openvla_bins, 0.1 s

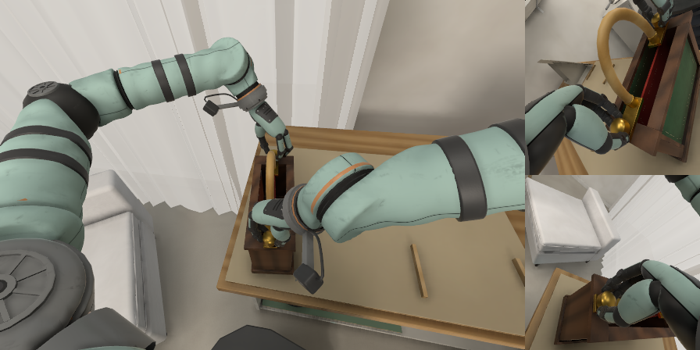R 15 109 406, 8 66 75, -81 -40 43, 17, tips 12 27 104, 22 55 106, 5 57 106. L 24 -51 540, 8 64 76, -81 -41 42, 17, tips 13 -24 104, 20 -55 105, 4 -54 105. Base. Head 27 42. Camera 546, -7 -65 -76

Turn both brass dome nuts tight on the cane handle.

128 127 128 130 139 143 7 128 128 128 128 128 128 128 128 128 128 128 128 128 140 141 7 128 128 128 128 128 128 128 128 128 128 128 128 128 128
